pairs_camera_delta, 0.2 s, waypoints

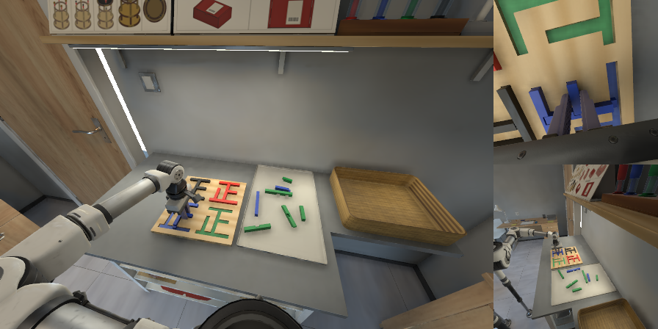R -246 200 667, 0 79 62, -16 61 -78, 15. Base. Head 3 38. Camera 600, 0 -79 -62

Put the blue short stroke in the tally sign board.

rotation rx=+0.0 ry=-0.7 rz=-0.5 grip=+9 | base forward=+1 left=+0 turn_left=+0.0
